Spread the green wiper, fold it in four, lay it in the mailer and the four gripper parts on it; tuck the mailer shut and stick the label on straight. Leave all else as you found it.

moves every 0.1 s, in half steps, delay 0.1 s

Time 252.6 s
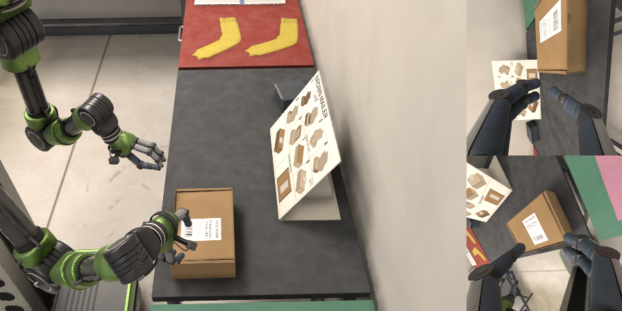C545 R468730407523587544467550420060t500461646i512538647m488538647e388745397 L443743482584550480451587511013t500516646i512486647m488486646e344751526

hold
hold
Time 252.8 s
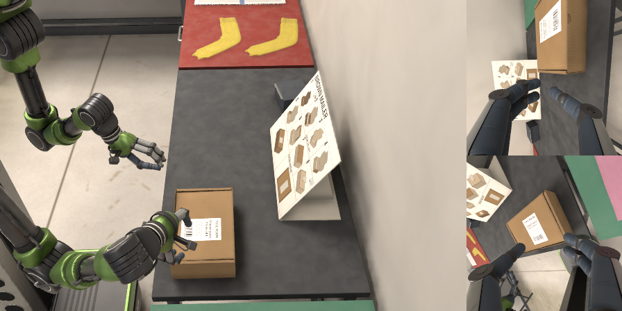C545 R468730407523587544467550420060t500461646i512538647m488538647e388745397 L443743482584550480451587511013t500516646i512486647m488486646e344751526

done
